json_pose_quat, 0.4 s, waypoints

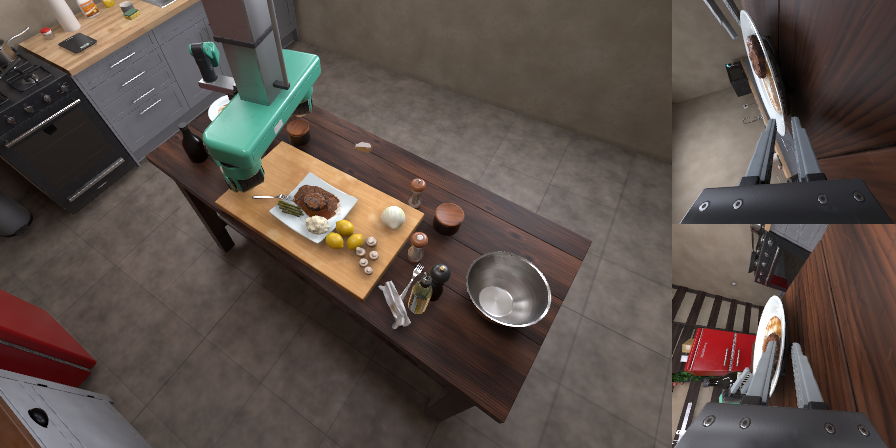R 437 -496 946, 82 47 -32, -18 -32 -93, 22. L 499 -231 947, 49 -81 -33, -2 37 -93, 22. Base. Camera -637 799 2119, 26 -49 -83, -92 -39 -6
{"right": {"position": [0.437, -0.496, 0.946], "rotation": [0.475, -0.739, 0.337, -0.340], "gripper": 0.022}, "left": {"position": [0.499, -0.231, 0.947], "rotation": [0.205, -0.151, 0.801, -0.542], "gripper": 0.022}, "base": [0.000, 0.000, 0.000]}

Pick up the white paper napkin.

{"right": {"position": [0.425, -0.502, 0.956], "rotation": [0.475, -0.739, 0.336, -0.340]}, "left": {"position": [0.492, -0.220, 0.957], "rotation": [0.205, -0.151, 0.800, -0.543]}}
